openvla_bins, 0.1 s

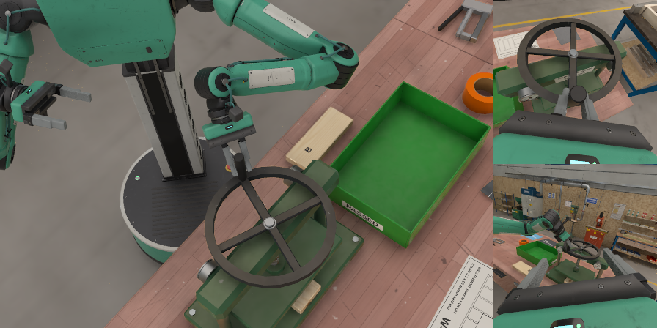R -387 -121 1319, 97 21 -15, -25 58 -77, 110. L -12 10 1368, 29 92 28, -94 33 -11, 24. Camera 1530, -8 -53 -84

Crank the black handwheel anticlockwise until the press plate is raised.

129 128 128 128 128 128 255 115 140 122 128 128 128 46
